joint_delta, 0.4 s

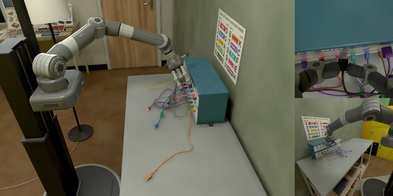R joints -66 76 -67 77 42 48 90, 761 273 155, 48 -23 -84, -19 -97 16, 9, tips 0 -18 159, 30 94 176, 0 14 161, -30 95 177. Torso joints 892. Base. Camera 510 -1015 893, 0 83 -55, 100 -4 -5

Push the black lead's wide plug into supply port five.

R513459540537552446446491t500507497i500501500m500489494r500500499 B500500500
